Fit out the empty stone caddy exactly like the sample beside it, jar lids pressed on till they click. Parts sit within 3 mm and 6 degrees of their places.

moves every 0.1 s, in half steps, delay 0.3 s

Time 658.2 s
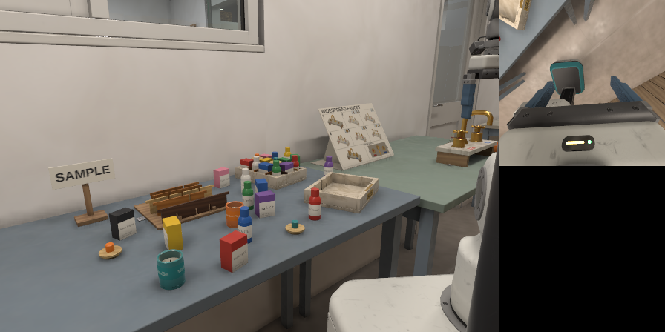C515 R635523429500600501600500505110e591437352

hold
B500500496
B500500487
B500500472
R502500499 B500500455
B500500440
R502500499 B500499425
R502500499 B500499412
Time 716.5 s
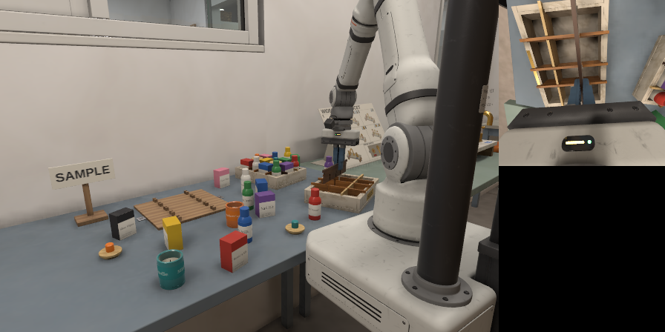C515 R570572503496600496417499556004e576445444

R502510503
R504508507
R506506506
R504508502502500496500
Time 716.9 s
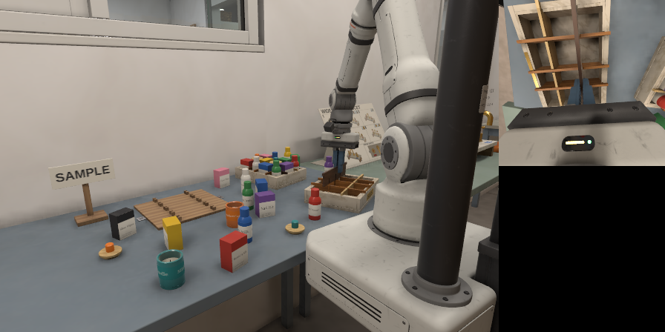C515 R570574503496600495417499556004e576446446

R501510502506500494500
R501512502509500495500
R500512500507500496500
R500510500505500497500
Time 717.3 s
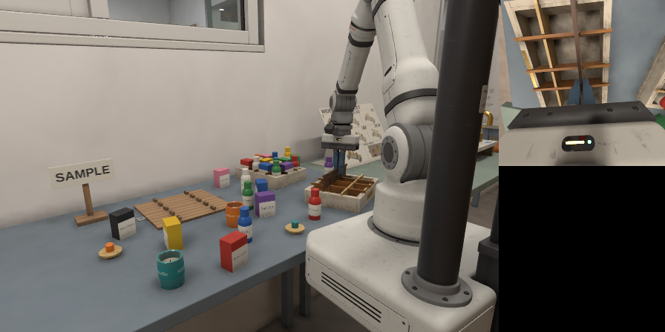C515 R571576503498600496417500556004e576446447

R499510498503500498500
R499510498
R499512498
R500512500
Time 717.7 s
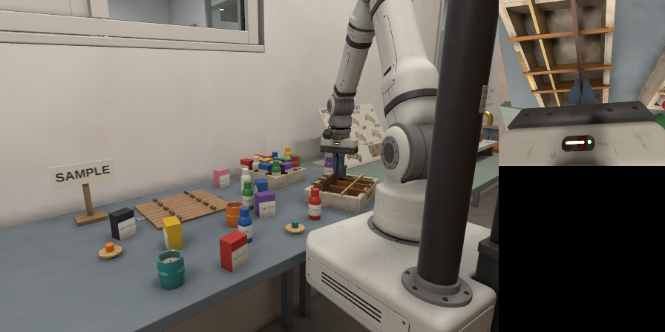C515 R570578503500600501417500556004e575446447

R500510500
R500510500
R500510500
R500510500
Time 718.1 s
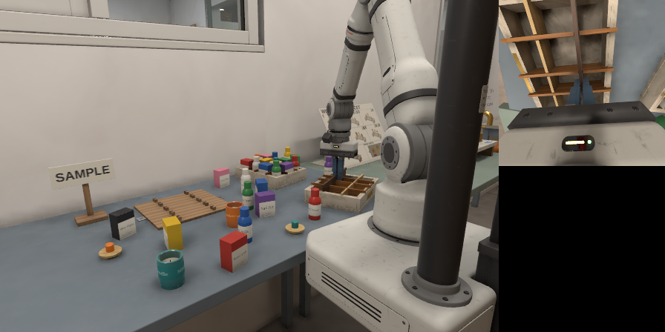C515 R570581503501600501417500556004e575447449

R500512500
R500510500500500500511
R500504500
hold
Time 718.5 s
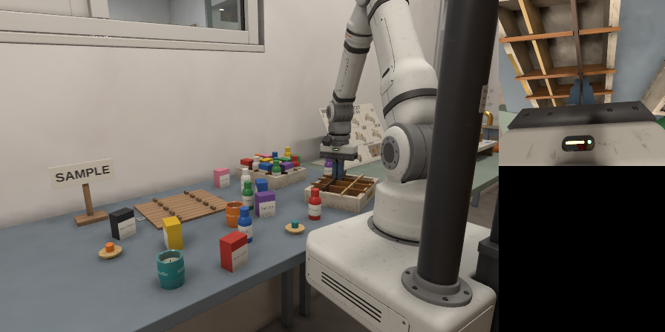C515 R570583503501600501417500556004e575448450

hold
hold
hold
hold
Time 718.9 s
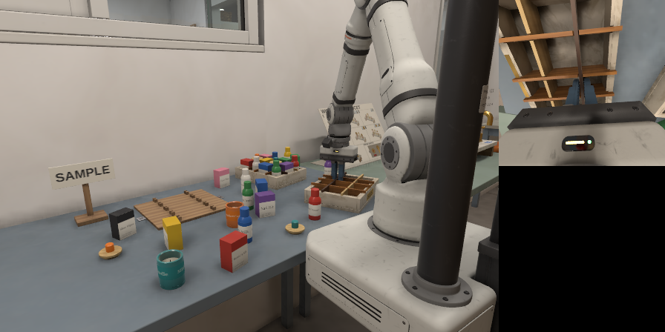C515 R570584503501600501417500556015e575449451

hold
R500478500
R499454498500500500540
R490430487500500500540
R477420474500500500540
R458434453500500500538
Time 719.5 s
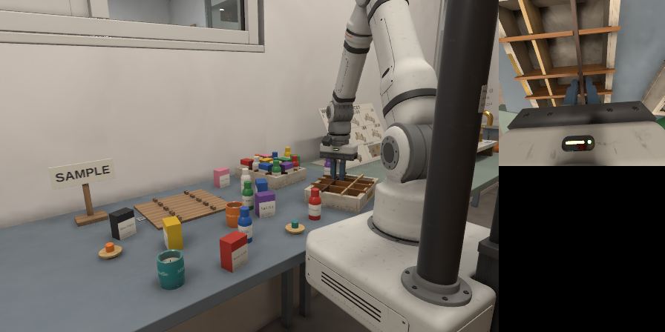C515 R570579503501600501417500556016e575446448

R441458437
R432482426
R427496422
R427500422
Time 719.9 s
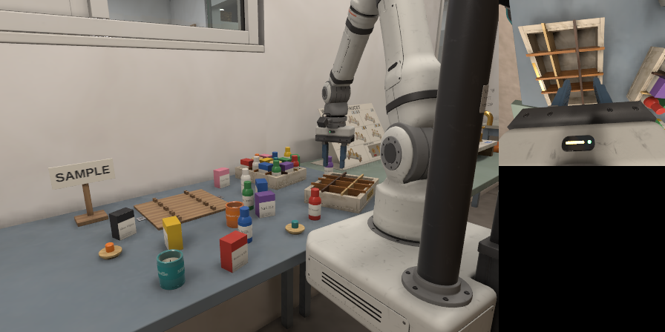C515 R563567495501600502417499556048e574441435

R427502422
R428502420
R426500421
R427500422
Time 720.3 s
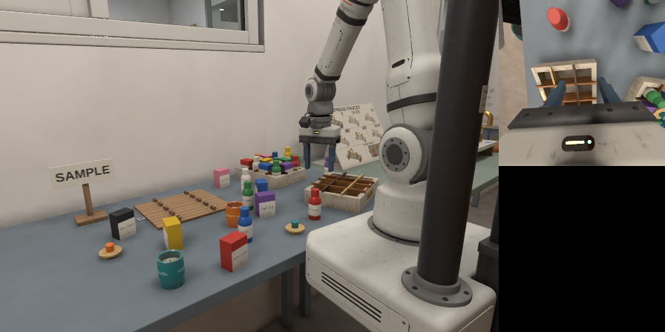C515 R546565477501600502417500556064e570437420

R427502422
R426502421
R426502421
R426500421
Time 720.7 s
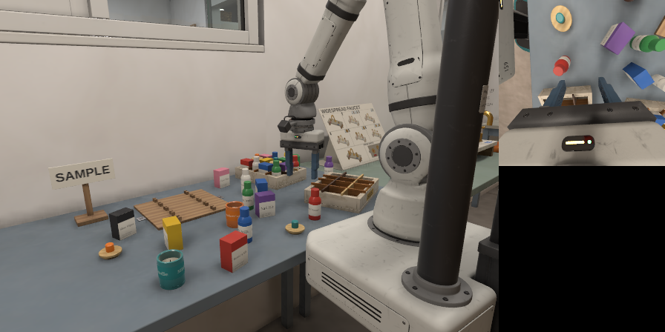C515 R530565460501600502417500556064e569436413

R426500421
R426502421497500502500
R425502422
R425500422
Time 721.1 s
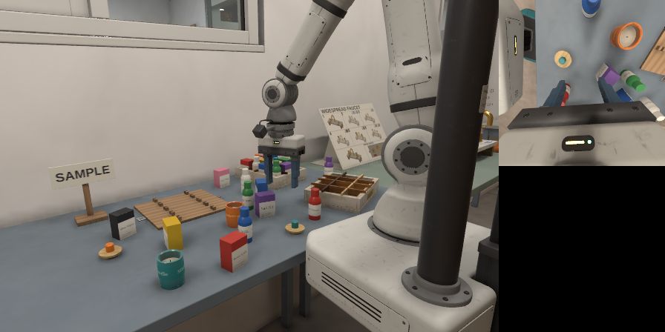C515 R514565443501600502417499556064e565436410

R426502421
R426502421
R426502423
R425500422
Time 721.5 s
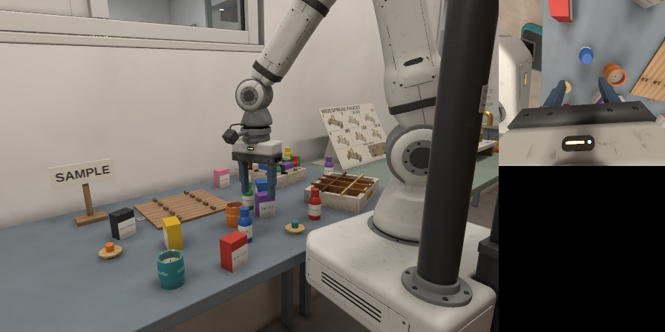C515 R500565428500600501417499556064e559437408

R426500421
R426502421
R425502422
R425502422
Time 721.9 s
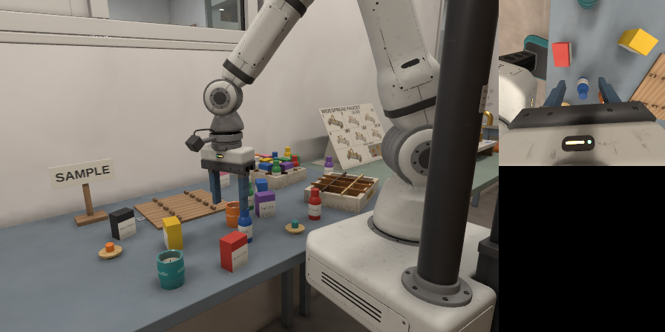C515 R483565409500600501417500556064e547440403

R427502422
R436506429
R447512443
R466520467
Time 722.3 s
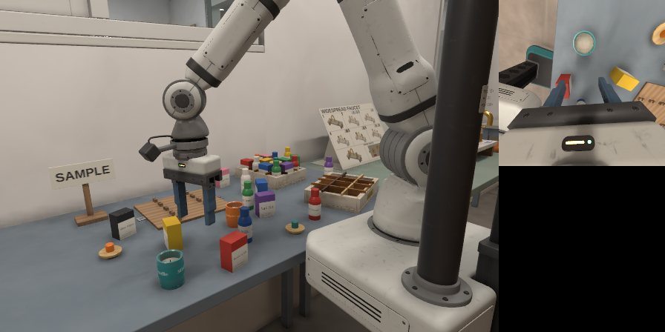C515 R467565392500600501417500556064e536445397

R486526488
R498518497
hold
hold
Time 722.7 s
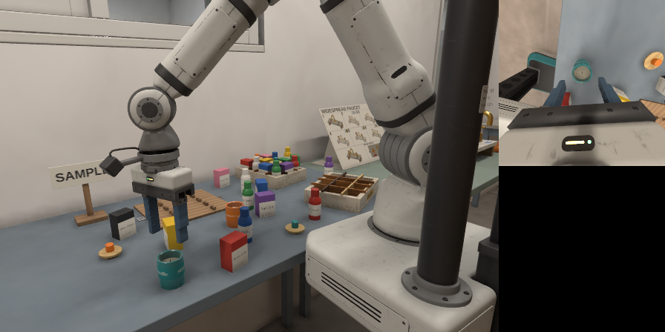C515 R459569384500600500417500556064e528449393

hold
R499516503
R501530502
R501536502
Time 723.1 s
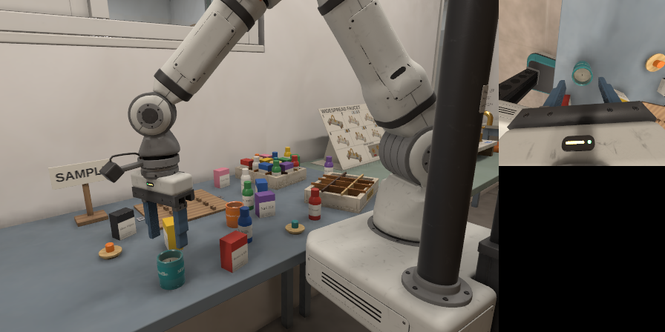C515 R459570384500600500417500556064e528449393

R501534502
R501530502
R500524500498500501473
R500514500
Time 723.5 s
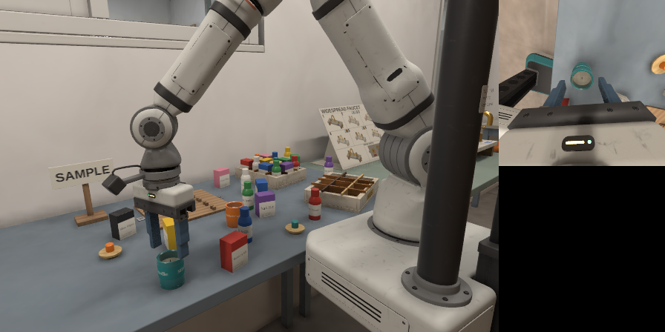C515 R459577384500600500417500556064e523452393

R500506500
hold
hold
hold
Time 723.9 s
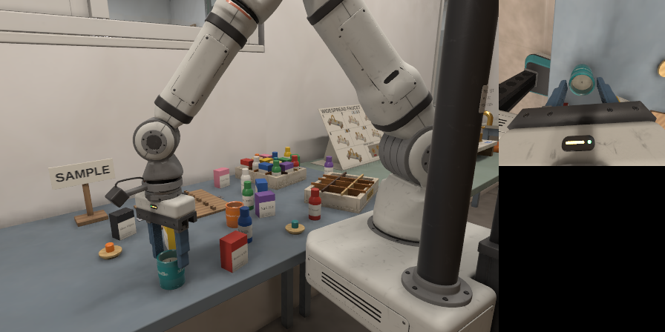C515 R459580384499600499417500556053e522453392

hold
R500478500
R504452502
R515428514500502500500
R528414527500504500500
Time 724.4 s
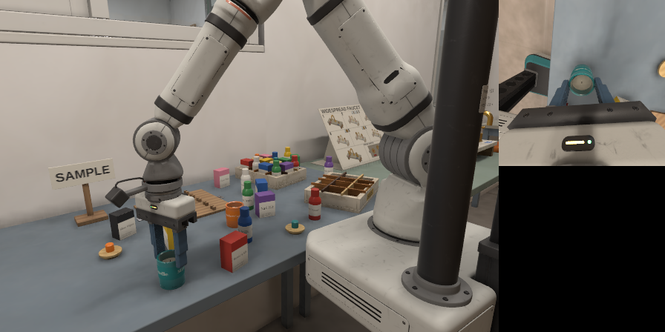C515 R459580384500600499417500556049e521453392

R544418541500504500500
R558430554502504499500
R567448565502506499500
R573464570500506500500
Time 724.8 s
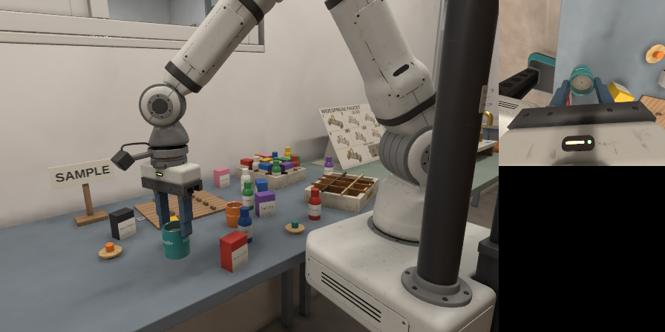C515 R464564388499600499418500557049e532447395

R577482573500506500500
R579492574
R578498575502504499500
R578500575501506497500
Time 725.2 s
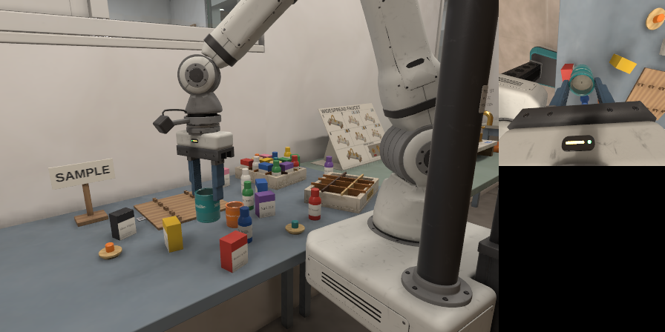C515 R481554404498600499421499561049e554438401

R578500575501506497500
R578500575502506499500
R580500575502506499500
R580500575502506499500
